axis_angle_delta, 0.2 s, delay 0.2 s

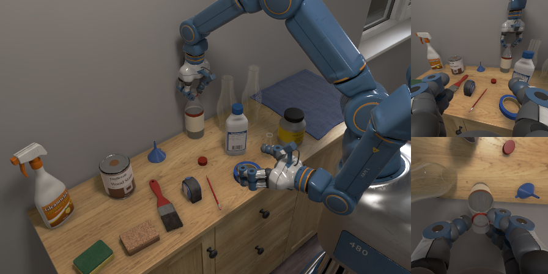R 129 -686 925, -1 -10 -99, 100 -9 0, 21, tips 0 -23 116, 15 20 118, -15 20 118. L 259 -318 935, 13 -98 -14, -99 -13 0, 88, tips 0 56 116, 15 -55 117, -15 -55 117. Camera 785 53 1552, -53 -55 -64, -71 70 -2

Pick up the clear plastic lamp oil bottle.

right gripper: 0.0; thumb: 0.0 0.1 0.0; index: 0.0 -1.0 0.2; middle: 0.0 -0.2 -0.1
left position: 0.0 0.0 0.0; gripper: 8.9; thumb: 0.0 0.0 0.0; index: 0.0 0.0 0.0; middle: 0.0 0.0 0.0
